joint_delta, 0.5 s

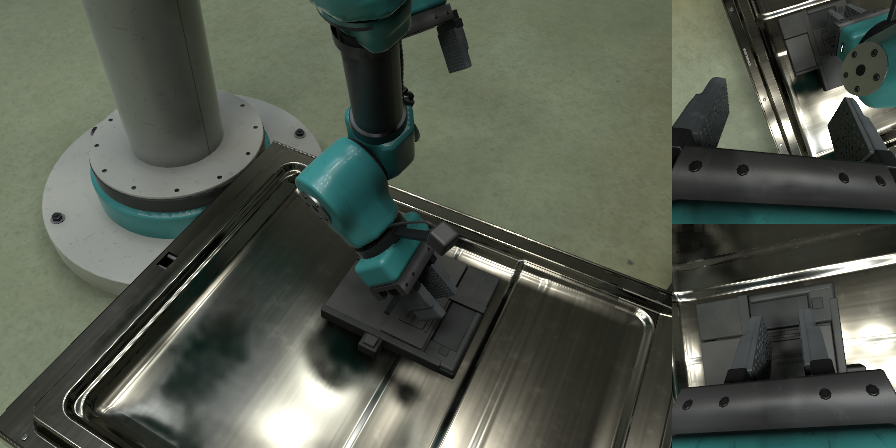R joints 24 114 65 2 -51 155, 536 -260 62, 70 -12 -70, -17 -99 -1, 28. L joints -17 102 101 4 -54 151, 454 -60 244, 50 -38 -78, -61 -80 0, 94. Camera 577 -712 681, -24 63 -74, 94 34 -1

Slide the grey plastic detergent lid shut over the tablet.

R495437680477343517532
